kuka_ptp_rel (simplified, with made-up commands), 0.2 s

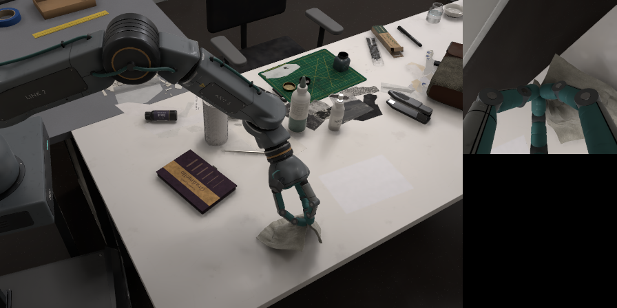R joints 11 64 69 -76 51 -95, 720 -286 854, 19 -66 -72, -38 63 -68, 1, tips 0 -9 144, 8 4 143, -8 3 143. Torso joints 519. Camera 373 -811 1683, 22 66 -71, 95 -31 0

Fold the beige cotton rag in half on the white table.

PTP_REL {A1 -1.03, A2 -0.83, A3 1.60, A4 -5.84, A5 0.74, A6 1.00}
GRIP(0.0)
